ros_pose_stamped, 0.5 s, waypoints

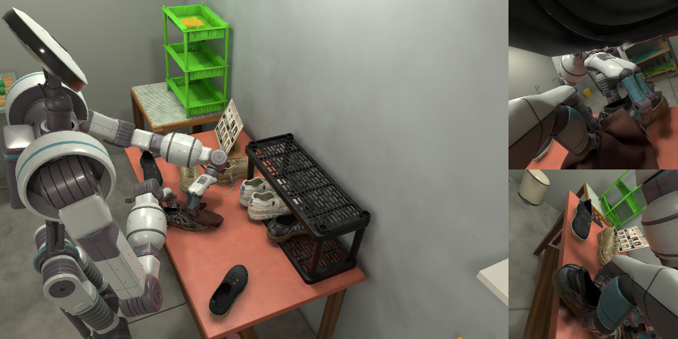R 388 198 54, 26 -17 -95, 55 83 0, 49, tips 24 23 153, 30 93 154, 6 92 154. L 472 142 82, -29 -22 -93, 74 56 -37, 0, tips 20 -40 153, 33 -61 154, 7 -60 154. Base. Camera -20 -1189 1399, 40 69 -61, 88 -46 7
right_pose: {position: {x: 0.3882, y: 0.1979, z: 0.0539}, orientation: {x: 0.286, y: 0.946, z: -0.045, w: 0.149}}
right_gripper: {position: 0.0491}
right_thumb: {thumb_x: 0.0244, thumb_y: 0.0230, thumb_z: 0.1528}
right_index: {index_x: 0.0302, index_y: 0.0929, index_z: 0.1545}
right_middle: {middle_x: 0.0061, middle_y: 0.0922, middle_z: 0.1542}
left_pose: {position: {x: 0.4724, y: 0.1424, z: 0.0821}, orientation: {x: -0.439, y: -0.879, z: 0.167, w: 0.082}}
left_gripper: {position: 0.0002}
left_thumb: {thumb_x: 0.0198, thumb_y: -0.0397, thumb_z: 0.1531}
left_index: {index_x: 0.0330, index_y: -0.0606, index_z: 0.1544}
left_middle: {middle_x: 0.0071, middle_y: -0.0599, middle_z: 0.1540}
base: {forward: 0.0000, left: 0.0000, turn_left: 0.000}

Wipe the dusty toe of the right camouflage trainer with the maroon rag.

right_pose: {position: {x: 0.3895, y: 0.1977, z: 0.0544}, orientation: {x: 0.283, y: 0.946, z: -0.044, w: 0.149}}
right_gripper: {position: 0.0317}
right_thumb: {thumb_x: 0.0239, thumb_y: 0.0518, thumb_z: 0.1464}
right_index: {index_x: 0.0295, index_y: 0.0737, index_z: 0.1505}
right_middle: {middle_x: 0.0058, middle_y: 0.0810, middle_z: 0.1519}
left_pose: {position: {x: 0.4905, y: 0.1169, z: 0.0777}, orientation: {x: -0.438, y: -0.878, z: 0.171, w: 0.087}}
left_gripper: {position: 0.0000}
left_thumb: {thumb_x: 0.0243, thumb_y: -0.0680, thumb_z: 0.1431}
left_index: {index_x: 0.0280, index_y: -0.0430, index_z: 0.1462}
left_middle: {middle_x: 0.0071, middle_y: -0.0514, middle_z: 0.1490}
base: {forward: 0.0001, left: 0.0000, turn_left: 0.000}
